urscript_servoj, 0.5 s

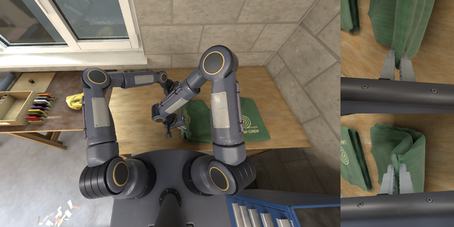R joints -20 61 22 114 -61 75 94, 316 -93 907, -1 -58 -81, 0 81 -58, 6. L joints 6 72 38 77 -35 38 -145, 542 -95 907, 0 -58 -81, 0 81 -58, 7. Torso joints 588. Base. Head -2 61. Camera 40 -3 1584, 48 -2 -88, -4 -100 0
servoj([-0.3565, 1.0619, 0.3777, 1.9969, -1.0638, 1.3118, 1.6459]) # right
rq_move(240) # right
servoj([0.1030, 1.2617, 0.6666, 1.3421, -0.6094, 0.6655, -2.5302]) # left
rq_move(238) # left
set_torso([0.588])
set_base([0.000, 0.000, 0.0000])
set_head([-0.0423, 1.0637])

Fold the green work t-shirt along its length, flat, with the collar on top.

servoj([-0.4114, 1.2201, 0.3659, 1.8804, -1.0917, 1.2549, 1.7012]) # right
rq_move(243) # right
servoj([0.1830, 1.2911, 0.6236, 1.3660, -0.6482, 0.6428, -2.5904]) # left
rq_move(241) # left
set_base([0.000, 0.000, 0.0005])
set_head([-0.0440, 1.0632])
